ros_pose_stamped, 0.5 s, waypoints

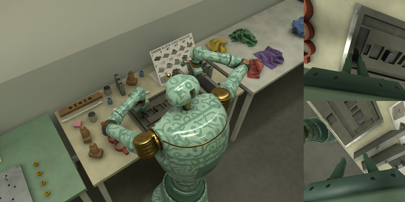R 350 -328 1105, 0 0 -100, 93 -37 0, 52. L 445 42 911, -1 1 -100, 7 -100 -1, 15. Base. Camera -459 514 2221, 56 -34 -76, -57 -82 -4
right_pose: {position: {x: 0.3497, y: -0.3282, z: 1.1046}, orientation: {x: 0.827, y: 0.563, z: -0.002, w: 0.001}}
right_gripper: {position: 0.0524}
left_pose: {position: {x: 0.4455, y: 0.0416, z: 0.9112}, orientation: {x: -0.999, y: -0.033, z: 0.003, w: 0.005}}
left_gripper: {position: 0.0154}
base: {forward: 0.0000, left: 0.0000, turn_left: 0.000}

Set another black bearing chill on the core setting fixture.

right_pose: {position: {x: 0.3497, y: -0.3283, z: 1.1046}, orientation: {x: 0.827, y: 0.563, z: -0.001, w: 0.000}}
left_pose: {position: {x: 0.4614, y: -0.0038, z: 0.8924}, orientation: {x: -1.000, y: -0.001, z: 0.000, w: 0.002}}
left_gripper: {position: 0.0075}
base: {forward: -0.0001, left: 0.0001, turn_left: 0.000}
